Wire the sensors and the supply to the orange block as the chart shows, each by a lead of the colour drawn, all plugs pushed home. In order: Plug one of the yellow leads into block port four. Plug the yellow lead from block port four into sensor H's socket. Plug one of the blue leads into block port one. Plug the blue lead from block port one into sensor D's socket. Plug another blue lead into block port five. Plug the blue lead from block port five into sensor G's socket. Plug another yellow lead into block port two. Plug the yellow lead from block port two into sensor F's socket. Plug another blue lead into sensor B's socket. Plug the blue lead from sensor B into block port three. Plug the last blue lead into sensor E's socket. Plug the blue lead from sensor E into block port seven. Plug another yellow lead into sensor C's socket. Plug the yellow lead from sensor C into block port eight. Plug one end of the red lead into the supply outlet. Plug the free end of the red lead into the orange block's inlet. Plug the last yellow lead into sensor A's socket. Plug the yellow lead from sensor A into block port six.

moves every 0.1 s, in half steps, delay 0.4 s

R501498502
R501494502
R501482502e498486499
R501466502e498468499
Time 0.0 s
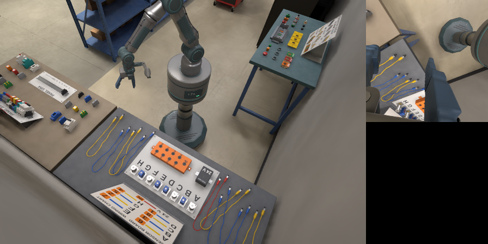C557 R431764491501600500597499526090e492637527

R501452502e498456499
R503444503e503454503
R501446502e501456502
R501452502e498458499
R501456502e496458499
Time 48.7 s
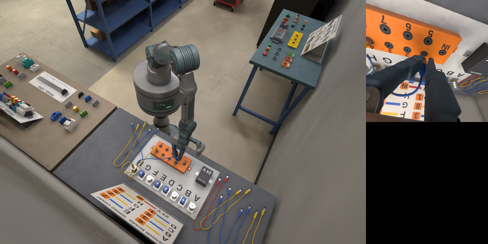C557 R510794376484591463586494449011e509643423

R496520500501500506500
R496520500
R498512501
R499508503
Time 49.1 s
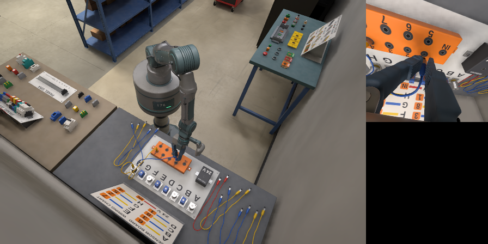C557 R509795376484591463586494449011e510643422

R499506503
R499506503
R498506501
hold
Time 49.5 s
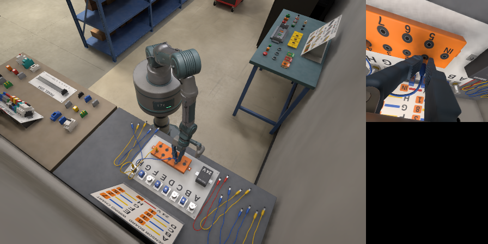C557 R509798376482591463586496449011e511647420

hold
hold
R498506504
R498512504
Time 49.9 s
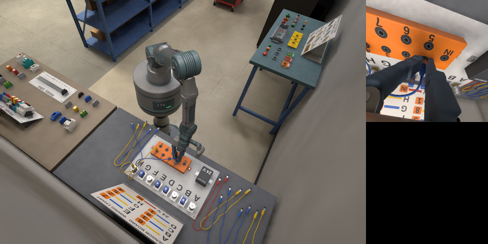C557 R509799376482591463586496449011e512648420

R499516503
R498516501
R498518501
R497516502
hold
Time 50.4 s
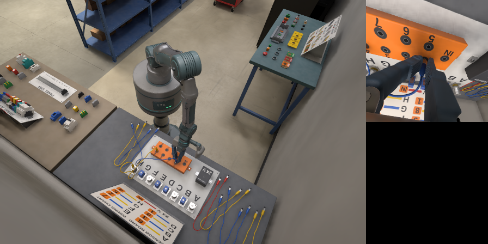C557 R509800376482591463586496449011e512649419

hold
R499508503
R499504503
R499500503
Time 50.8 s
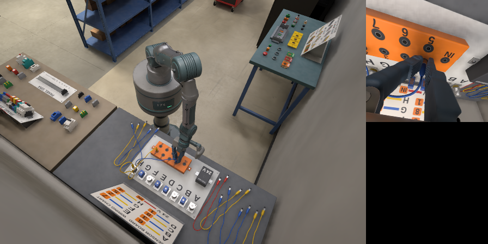C557 R509801376481591462586496449011e512650419

R498498504
hold
hold
hold
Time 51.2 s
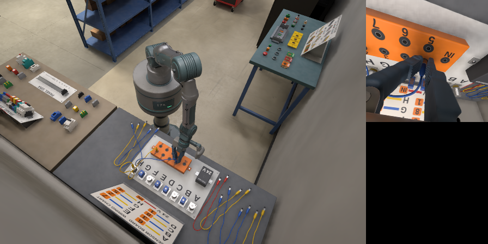C557 R509801376481591463586497449011e512650419

R499498503500500500511
hold
hold
hold
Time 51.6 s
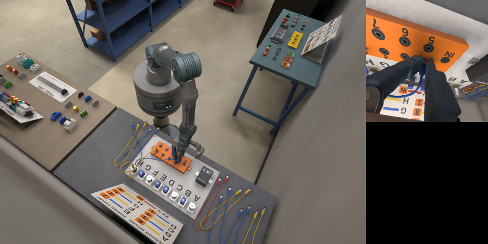C557 R509801376482591463586496449011e512650419

hold
R501494502
R504490502
R508474509497498499500
R509454518496494498500
R502430527501492490500
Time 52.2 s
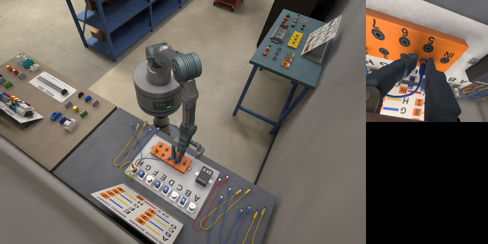C557 R509801376482591463586496449022e512649419

R491414533507492484516
R470410533515494478500
R453416535520496473500
R430432540524498473500
